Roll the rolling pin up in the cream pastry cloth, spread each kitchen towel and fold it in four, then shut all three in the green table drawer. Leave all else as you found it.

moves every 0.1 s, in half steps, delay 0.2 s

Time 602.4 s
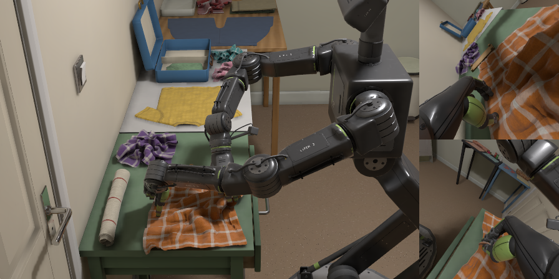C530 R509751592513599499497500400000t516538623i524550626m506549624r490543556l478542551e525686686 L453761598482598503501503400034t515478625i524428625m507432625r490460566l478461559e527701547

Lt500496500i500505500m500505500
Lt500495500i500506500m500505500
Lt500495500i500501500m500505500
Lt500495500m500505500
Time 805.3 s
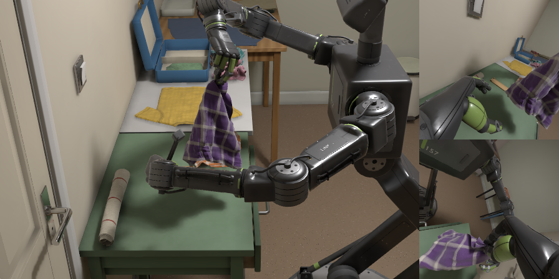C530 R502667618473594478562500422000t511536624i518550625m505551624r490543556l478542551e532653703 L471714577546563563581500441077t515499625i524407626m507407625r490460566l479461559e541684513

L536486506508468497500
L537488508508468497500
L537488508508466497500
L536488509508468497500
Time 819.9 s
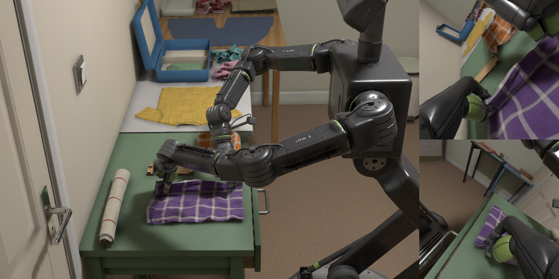C530 R511759623514599500501499400000t511536624i518550625m505551624r490543556l478542551e534689711 L457758619476597501500501400000t514463625i524453625m507451626r490457556l478458551e525696551

Rt506523491m500493496 Lt504477491
Rt505510497i504495498m501504500r500499502l500499501 Lt502490497i500497501m500498499r500501502l500501501
Rt504484502i505516503m501527503r500498507l501499503 Lt501517501i502473504m500473502r500501504l501502503
Rt503466501i504538502m500538502r500498505l501497506 Lt501536500i501460502m500462501r500504507l501502507
Rt501463500i502541501r500499503l501498507 Lt500537500i502462499m499463499r500502507
Rt500478498m500519498r500500502 Li498480497
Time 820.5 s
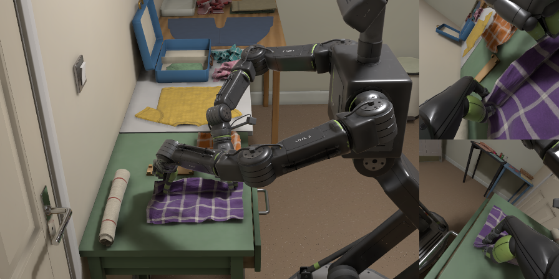C530 R511759623514599500501499400018t515529625i522555627m507568626r490541560l478541553e534689711 L457758619476597501500501400018t515470625i525438628m507435627r490458559l479460554e525696551

Ri501516497r500500502l500500502 Li498489497r500500502l500500502
Ri500507497r500500502l500500501 Lr500500502
Ri500503498m500501500r500500502 Lm500499500
Ri500500499r500500502 Li500499500
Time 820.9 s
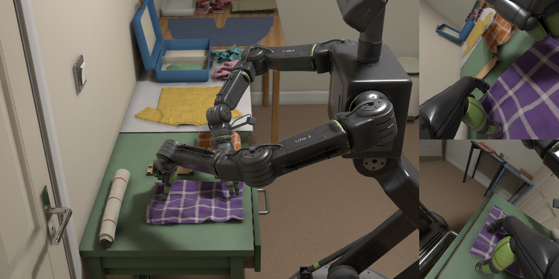C530 R511759623514599500501499400079t515500624i524594627m507594625r490540563l479539559e534689711 L457758619476597501500501400078t515500624i524407626m506406625r490460565l479461559e525696551

Rr500500502 L503496500
R500498503 L503496503
R500498506 L503498508
R502496510e500494503 L502498516
R503496514 L502496521
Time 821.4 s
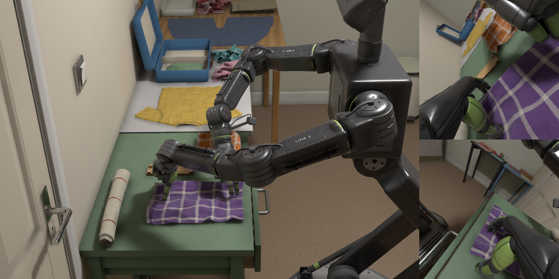C530 R511759623514599500501499400080t515499624i524594625m507594625r490540566l479539559e534689712 L457758619476597501500501400080t515501624i524405625m506406626r490460566l479461559e525696551

R503496517 L503494525
R505496518 L503494525
R502494518 L505494524
R502492516 L503490523
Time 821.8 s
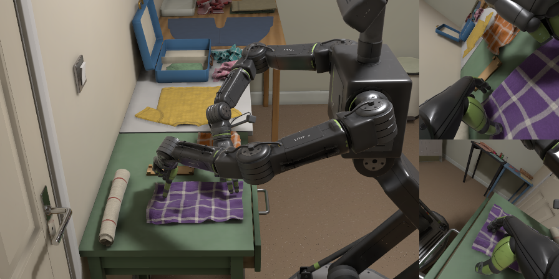C530 R511759626514599500501499400080t515499624i524594625m507594625r490540566l479539559e535688714 L457758624476597501500501400080t515501624i524406625m506406626r490460566l479461559e524696554

R503482511 L502482518
R502472510 L503472514
R502464507 L504464507
R503460506500502500500 L503458500500498500500
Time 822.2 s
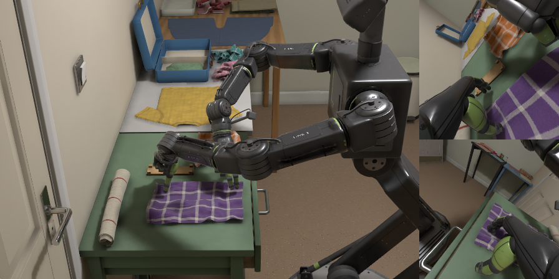C530 R511757630514599499501499400080t515499624i524594625m507594625r490540566l479539559e536687717 L457756629476597501500501400080t515501624i524406625m506406626r490460566l479461559e523695558

R500462506500510500500 L504462487503492497500e497476480
R493470507500516500500 L506470473504484496500
R490480507499524499500e506478511 L509480456506476494500
R489486509499532499500 L511488445507470493500
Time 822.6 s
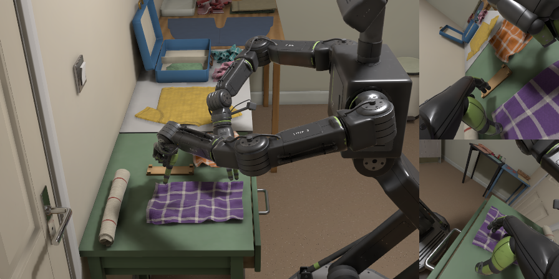C530 R511749631514599499498499400080t515499624i524594625m507594625r490540566l479539559e538683720 L458748629477597501502501400080t515501624i524406625m506406626r490460566l479461559e523690555

R488488510500536500500 L511492439508466491500
R485490510500536500500 L514492439508466491500
R485490507499536499500 L514490442507466493500
R485490507499536499500 L514492444505466491500
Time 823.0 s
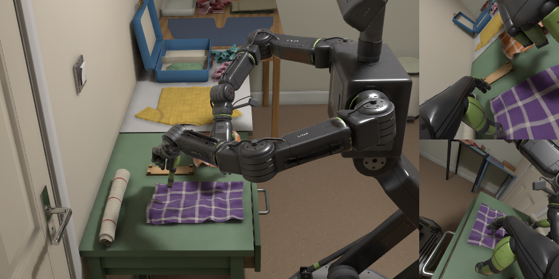C530 R508746634514599495476499403080t515499624i524594625m507594625r490540566l479539559e540678723 L459746618482598501524505403080t515501624i524406625m506406626r490460566l479461559e525687542

R480492503500536500500 L519494451507466490500e520482453
R476496499500536500500 L523498458508466491500e520480456
R473498496500538500500e491484489 L527498463508466491500
R473498496499538499500e491492489 L527498465508466491500
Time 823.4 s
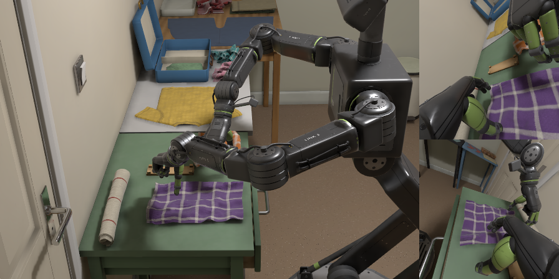C530 R504745635512599491451499413080t515499624i524594625m507594625r490540566l479539559e541674725 L463744606488599502548508413080t515501624i524406625m506406626r490460566l479461559e530684529

R472498495499536499500e490500488 L526496467508466491500
R472498495500536500500 L528498468507466490500
R471498489500536500500 L529498472507466490500
R473500485499538499500 L531500477507466490500
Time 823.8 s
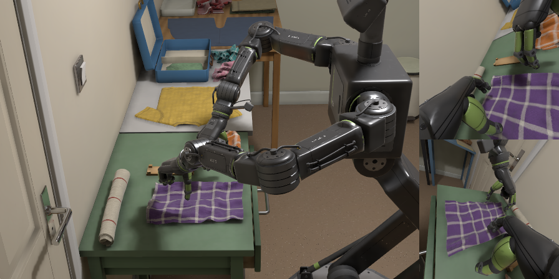C530 R497745634510599488429499430080t515499624i524594625m507594625r490540566l479539559e540673723 L468744598493600506569509428080t515501624i524406625m506406626r490460566l479461559e535681520

R473498479497538500500 L528498482508466491500
R473498477499536501500 L527498487508466491500
R472498474500536500500 L527498489507464490500
R474498472499536499500e475508457 L527498489507466490500
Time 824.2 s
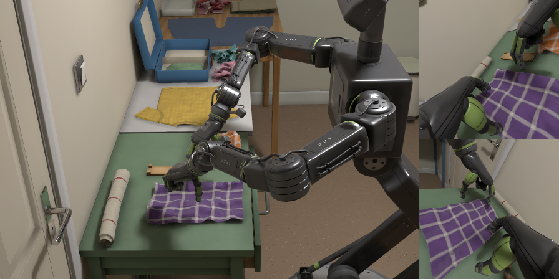C530 R490745631507599485412499452080t515499624i524594625m507594625r490540566l479539559e537676719 L474745593498599510586507449080t515501624i524406625m506406626r490460566l479461559e539681514

R477506478499532501500 L524506490507470493500e508506491
R481516482499526501500 L521516492506476494500
R488528489500518500500 L513528495503484497500
R497542494 L507542498500492497500
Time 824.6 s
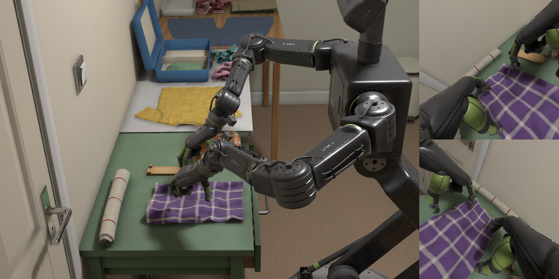C530 R484746625503599483403498476080t515499624i524594625m507594625r490540566l479539559e532679710 L480745591501599516596503472080t515501624i524406625m506406626r490460566l479461559e542684511

R500536500500502500500 L504536501
R501524501 L503524503500500500500
R503510500 L503512503
R503502500
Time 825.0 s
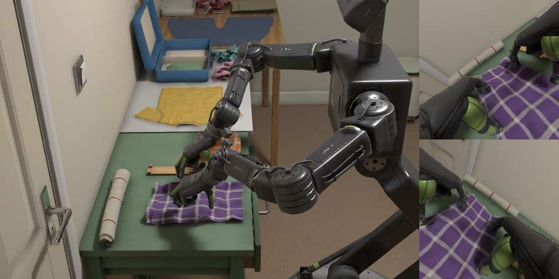C530 R482753623502599483401499485080t515499624i524594625m507594625r490540566l479539559e530685706 L481753590502599517598501480080t515501624i524406625m506406626r490460566l479461559e543688512

hold
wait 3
R502498504
hold
L500496503
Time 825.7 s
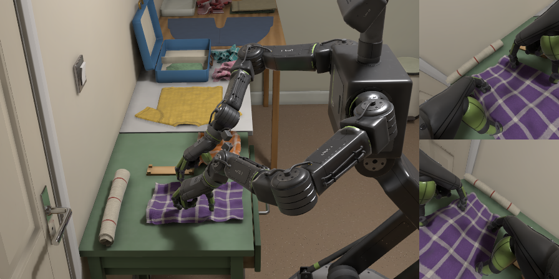C530 R482755623501598483401499484080t515499624i524594625m507594625r490540566l479539559e530686706 L481755590502598517598502480080t515501624i524406625m506406626r490460566l479461559e543689512

hold
L501498501
R500498500 L501500501
R494504503 L492504509
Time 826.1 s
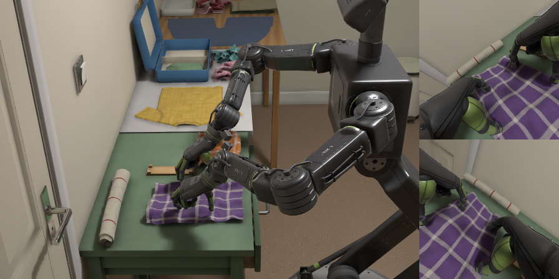C530 R482755623501598483401499484080t515499624i524594625m507594625r490540566l479539559e530686706 L481754590502598517598502480080t515501624i524406625m506406626r490460566l479461559e542689512

R490510507 L482510516
R492520506 L486520514
R497526503 L496526507
R503524500 L503524503
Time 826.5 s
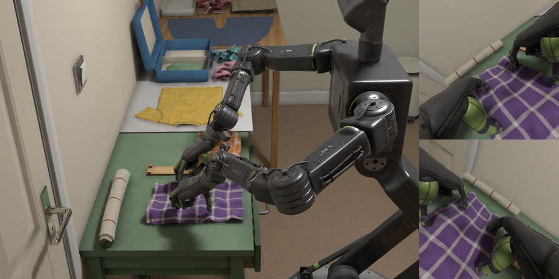C530 R481756624501598483401499484080t515499624i524594625m507594625r490540566l479539559e530686706 L479756592502598517598502480080t515501624i524406625m506406626r490460566l479461559e541690514

R503518500 L504520501
R503514500 L503514503
R501510501 L504512501
R500510500
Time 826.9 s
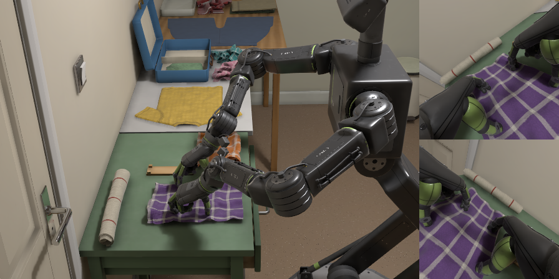C530 R480761624501598483401499484080t515499624i524594625m507594625r490540566l479539559e531690705 L478761593501598517598502480080t515501624i524406625m506406625r490460566l479461559e540693516

L503510500t501500500
Rt500502501
Lm500499501
R504508501m499502501 Lt501499501
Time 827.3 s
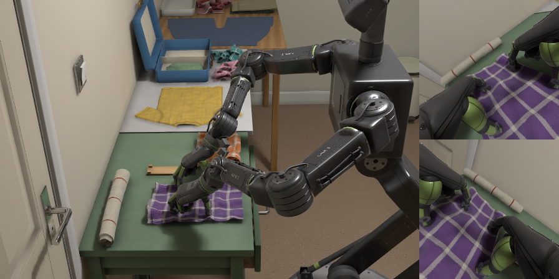C530 R480762624501598482401498484081t515498624i524594625m507593625r490540566l479539559e531691705 L478761593501598517598502480080t514501624i524406625m506406625r490460566l479461559e540693516

Rt501503500 Lm500498501
Lt501498501
Rt501503500
Rm500502501 Lm500497501
Rt500507500i500494500m500495501 Lt501497500i500505500m500504500
Lm500505500
Rt500506500i500494500m500495500 Li500505500
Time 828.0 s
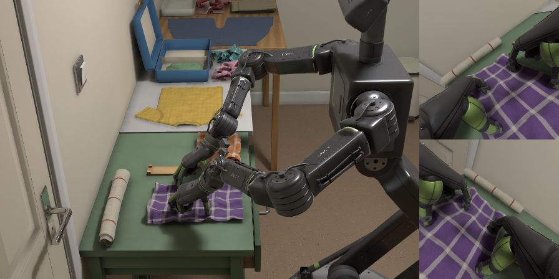C530 R480762624501598482401498484080t515499624i524594625m506594625r490540566l479539559e531691705 L478761593501598517598502480080t515501625i524406625m506406625r490460566l479461559e540693516

Rt500507500i500494500m500495500 Lt500495500i500505500m500505500
Ri500494500m500495500 Li500505500m500505500
Rt500507500i500495500m500495500 Lt500494500i500505500m500505500
Rt500507500i500495500m500500501 Lt500493500i500505500m500505500
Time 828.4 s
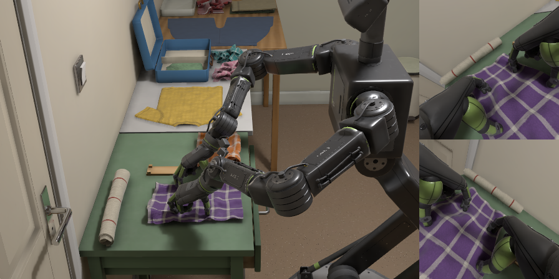C530 R480762623501598482401498484071t515503624i524586625m506591625r490540566l479539559e531691705 L478761593501598517598502480076t515501624i524412625m507409625r490460566l479461559e540693516

Rt500507500i500495500 Li500505500m500505501
Rt499507501i500495500 Lt500492501i500505500m499505501
Rt499506500i500495500 Lt500492501i500505500m499505501
Ri500495500 Li500505500
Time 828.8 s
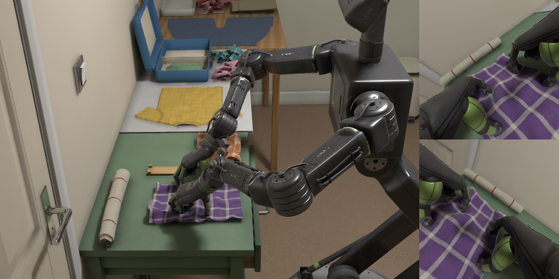C530 R480762623501598482401498484062t516508624i524579625m506590625r490540566l479539559e531691705 L478761593502598517598502480068t515499624i524419625m507412625r490460566l479461559e540693516

Ri500495500 Li500505500m500505500
Rt500505500i500495500 L504510498i500505500m500501500
Ri500495500 Lt500495500i500505500
Rt500505500i500495500 Li500505500m500499500
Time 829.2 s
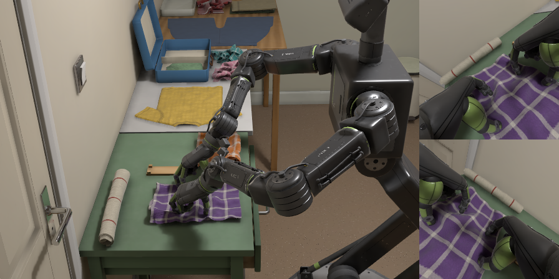C530 R480762623501598482401498484055t515512624i524573625m506590625r490540566l479539559e531691705 L478761593502598517598502480061t515496624i523425625m506415625r490460566l479461559e540693516

Ri500495500 Lt500499500i500505500
Rt500505500i500495500 Li500505500
Ri500495500 Li500505500
Rt499499500i500495500 Li500505500
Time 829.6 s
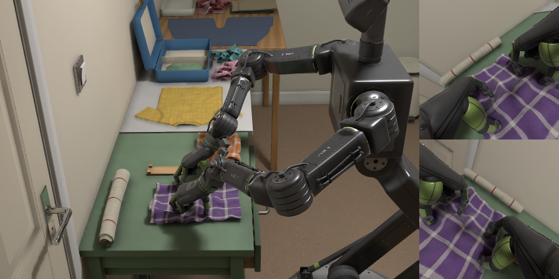C530 R480762623501598482401498484050t516514624i524567625m506590625r490540566l479539559e531691705 L478761593502598517598502480057t515495624i524431625m506415625r490460566l479461559e540693516

Ri500495500 Li500506500
Ri500495500 Lt500499500i500505500
Ri500494500 Li500506500
Ri500494499m500501500 Li500506500
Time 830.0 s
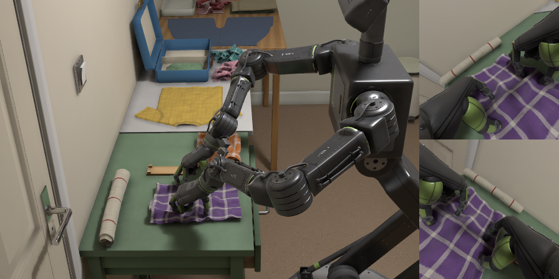C530 R480762623501598482401498484046t516514624i524561626m506590625r490540566l479539559e531691705 L478761593502598517598502480054t515496624i524438626m507415625r490460566l479461559e540693516

Ri500493499 Li500506500
Ri500494500 Li500506499
Li500507499
Ri499494499
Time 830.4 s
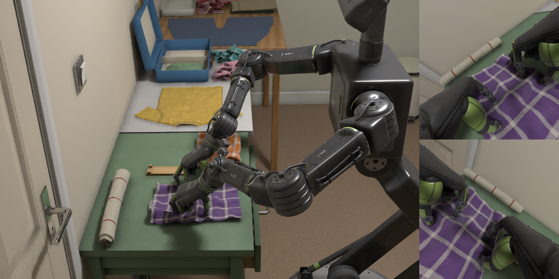C530 R480762623501598482401498484043t516514624i524554625m506590625r490540566l479539559e531691705 L478761593502598517598502480051t515496624i524445626m507415625r490460566l479461559e540693516

Rt500510500i498495498m500495501r500500499l500500499 Li500505499
Rt501519498i497492497m500490500r500500497l501500498 Lt500488500i499502499m500504500r500500499
Rt501527495i497490496m499487499l501500497 Lt501479499i498505497m500509499r500500497l500500497
Rt501523494i497489495m499487498r500500497 Lt502470496i497509495m499514498l501500497
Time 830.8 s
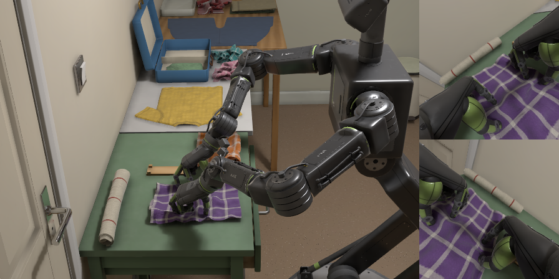C530 R480762623501598482401498484039t516515624i524548625m507589625r490540566l479539559e531691705 L478761593502598517598502480047t515496624i524452625m507415625r490460566l479461559e540693516

Rt501519494m499489498r500500497l501500497 Lt501472495i497508496m499514498r500500497
Rm500491499r500500497 Lt500479496i499503499m499512499r500500497l501499498
Rt501517495r500500497l500501498 Lt500482496i499502499m500508499r500500497l500500498
Rm500495500r500501497l500500498 Lt500481495m500506499r500500497l500500498
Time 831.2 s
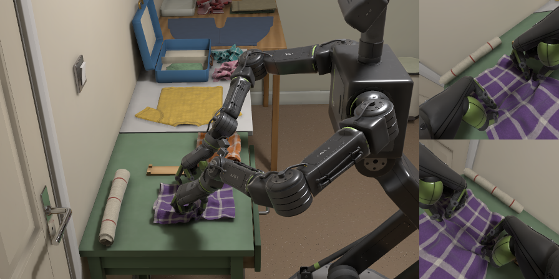C530 R480762623501598482401498484014t517531622i525544624m506576623r490540562l479539556e531691704 L478761593502598517598502480017t517477623i521462621m506428623r490460563l479461557e540693516

Rt501518495m500495500l500501498 Lt500481495m500506499r500500497l500500498
Rm500494499r500501498l500501498 Lm500506499l500499498
Rt501518494 Lt500482495m500505499r500499498l500499498
Rt500518494r499501498l500501499 Lt501481494m500505499l500499498
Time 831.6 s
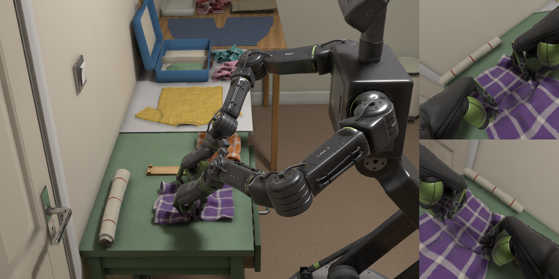C530 R480762623501598482401498484011t517533622i525545624m506572623r490541558l479540553e531691705 L478761593502598518598502480010t517472623i523458623m506436622r491460559l479460554e540693516

Rm500498500 Lr499499499
Rr500501499l500501499 Lt501481494m500504499r499499499l500499499
Rt501518493m500498500r500502499 Lm500504499
Lr500499499
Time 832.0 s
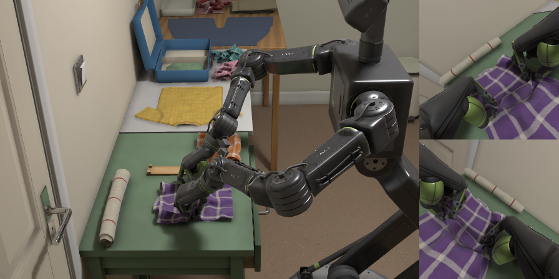C530 R480762623501598482401498484007t517534623i526546624m506567622r490542556l478541551e531691705 L478761593502598518598502480007t517470623i524457623m506440622r490459557l478459551e540693516

Lr500498499
hold
Rt501519494m500498500
R500504503 L503506497
R500496503t501519493 L503498497
R501488501m500497499 L501488499
R501474501 L501476499t501481494m500504499
R503464503 L503464500
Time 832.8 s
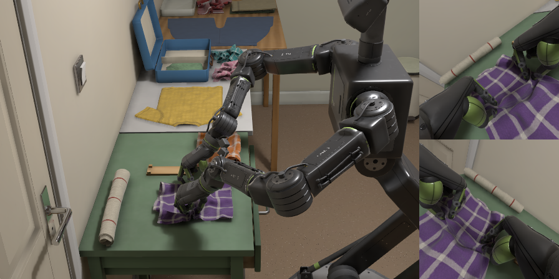C530 R480762624501598483401499484006t517536623i526547625m506566623r490543556l478542551e531691705 L478761593502598517598501480006t516469623i524456624m506440623r490457556l478458551e540693516

R504464501 L504464501
R504472501 L501472501m500504499
R501484501t503516494 L501482501
hold
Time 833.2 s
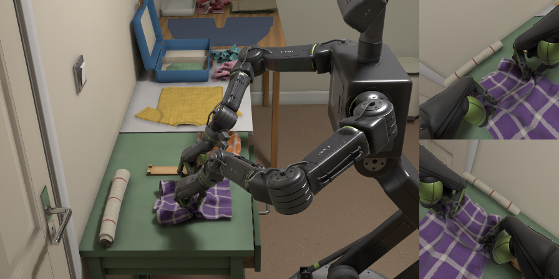C530 R480755624501598483401498484003t514538622i526547625m506565622r490543556l478542551e531688706 L478755593502598517598502480003t514466622i525455624m506441622r490457556l478458551e540690515

hold
hold
R503488500 L501490501
R503474500 L501476501
R501454501e497470503 L501456501t503484494
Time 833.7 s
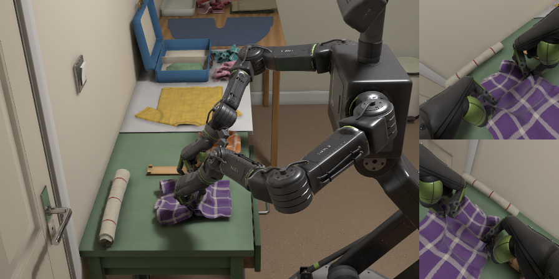C530 R480754624501598483401499484000t512542621i526547625m506565622r490543556l478542551e531687706 L478753593502598517598502480003t514466622i525455624m506442623r490457556l478458551e540689514

R501438501e499462507 L501440501500500503500
R501422501500500503500e500458508 L500426500
R499414501500500506500e500452508 L497418500500500503500
R486416500500500508500 L489418500500500508500e500462494
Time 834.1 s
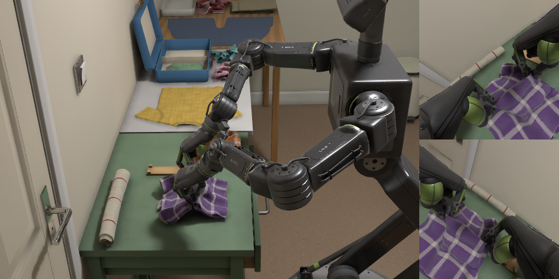C530 R480746624501598483401498485000t512542621i526547625m506565622r490543556l478542551e530681707 L478745593501599517598502480002t513465622i525455624m506442623r490457556l478458551e540685513

R473424499500500514500 L476426499500500514500
R456440500501500523500 L458442498501500523500
R445464500502500527500 L446466498501500525500
R445488497501500525500 L448490497501500525500
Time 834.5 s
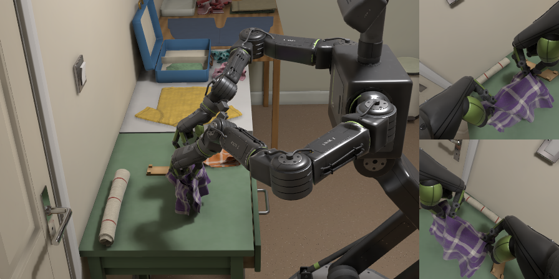C530 R476728623494598483402491485000t512542621i526547625m506565622r490543556l478542551e530672708 L475728593495598517598509480001t512464622i525455624m506442623r490457556l478458551e541678512

R458510498499502524500 L459508497501500525500
R483528498499502518500 L486526498500500520500
R510540498500500511500 L513540498500500511500
R534546499500500506500e503532503 L535546498
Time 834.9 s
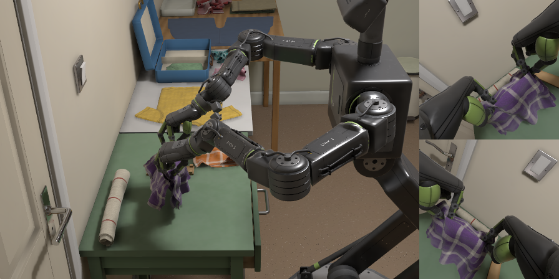C530 R464725623476596483405473485000t512542621i526547625m506565622r490543556l478542551e529674706 L463725592477596518594527480001t512464622i525454624m506442623r490457556l478458551e540680513

R550548500e506530508 L550546500
R558546500499500499500e507530510 L558544500500500497500
R559544501500500494500e507528510 L561544500500500494500
R561540500501500493500e506524506 L562540501500500494500
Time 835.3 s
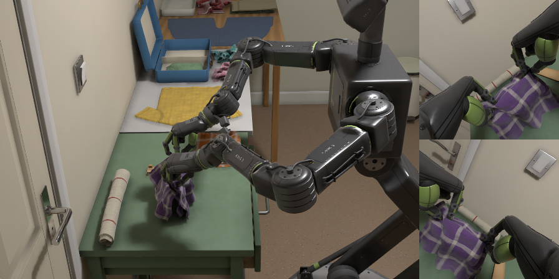C530 R470734622471594483406468485000t512543621i526547625m506565622r490543556l478542551e530681707 L469735592472594518593532480001t512464621i525454624m506442623r490457556l478458551e543687511

R562536498501500493500e504518504 L564536500498500493500
R561534500500500492500 L564534500500500492500
R561534500500500492500 L561534500500500492500e515510490
R558534500501500493500 L558532500500500492500e514510491
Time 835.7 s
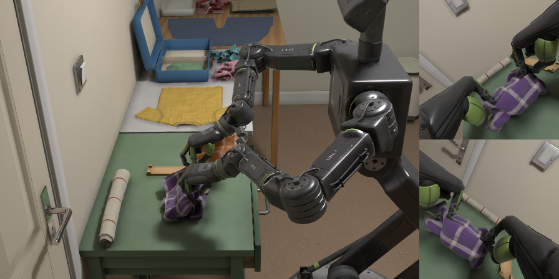C530 R483744622475595483405473485000t512543621i526547625m506565622r490543556l478542551e531686708 L482744591476595518594528480001t512464621i525454624m506442623r490457556l478458551e548692508

R558532500500500494500 L557530499498500493500e514510491
R555530500498500493500 L555530500498500493500
R551526499500500492500 L551526502500500492500
R544522500500500492500 L545522502500500492500
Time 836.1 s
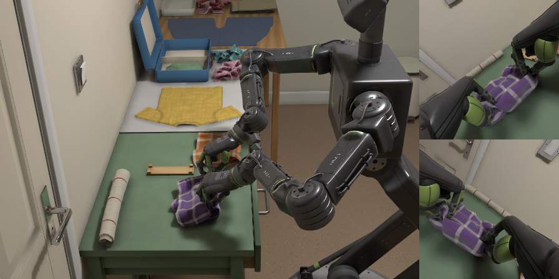C530 R496751622480597483404478485000t512543620i526547625m506565622r490543556l478542551e533692709 L495752591481597518596522481001t512464621i525454624m506442623r490457556l478458551e551694505

R535518501501500493500 L537518499500500494500
R524512501500500494500e500504497 L525512499501500496500
R517506500 L516506501
R508502500 L507502501499500499500
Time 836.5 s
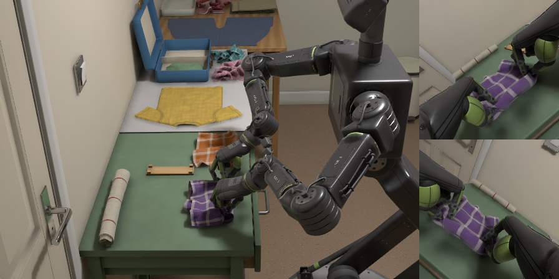C530 R505757622486598483403483485000t512543620i526547625m506565622r490543556l478542551e534696709 L505757591486597518597517481001t512464621i525454624m506442623r490457556l478458551e554697504

L504500501
hold
hold
Rt505511496 Lt505486496
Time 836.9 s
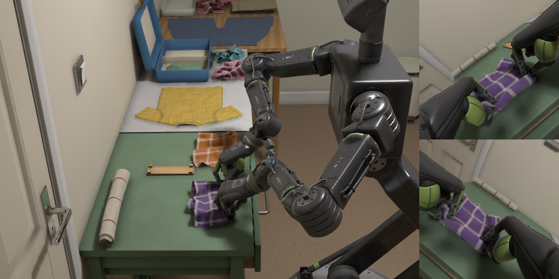C530 R507758621487598483402485485000t512543620i526547625m506565622r490543556l478542551e534696709 L507758591488598518597516481001t512464621i525454624m506442623r490457556l478458551e555698504

Rt505503499i496498499m500501501r500499502l500499501 Lt504494498i497501499m500498500r500501502l500501501
Rt504487503i499514502m500507502r500498505l501498506 Lt503508502i499484502m500489502r500501504l500501503
Rt503475504i499525502m500511503r500496507l501498505 Lt503519502i500473501m500483502r500503507l501503506
Rt503474503i499526500r500498507l500499503 Lt502520503i500476501m500485502r500502507l501502507
Rt500485501i499518499l500500502 Li499483499r500501505
Rt500495500i499507499r500501503 Lt500504500m500498500
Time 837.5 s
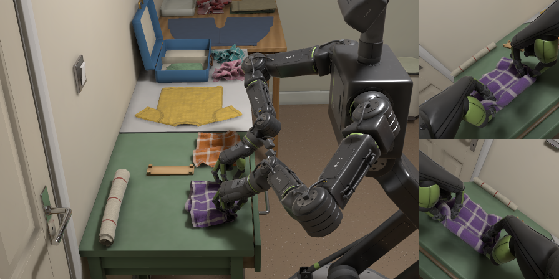C530 R507758621487598483402485485020t515531623i525560627m507572625r490541561l479540555e534696709 L507758591488598517597516481021t515471623i525440626m506431625r490459560l478460554e555698504

Rl500500502 Li499497500r500500502
Rr500500501 Lr500500501
Rl500500502
Rl501500501
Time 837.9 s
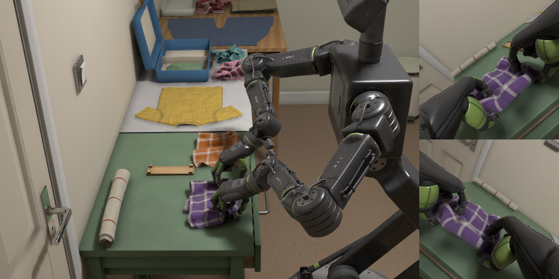C530 R507758621487598483402485485045t515516624i524577626m507576626r490540566l478539558e534696709 L507758591488598518597516481045t515483624i524423625m506423625r490460566l479461559e555698504

Rl501500501
hold
R504496501 L504496501501500499500
R507496501500500497500 L506496500500500497500
R510494501500500494500 L510494501500500497500
R513492501500500494500 L514490502500502494500
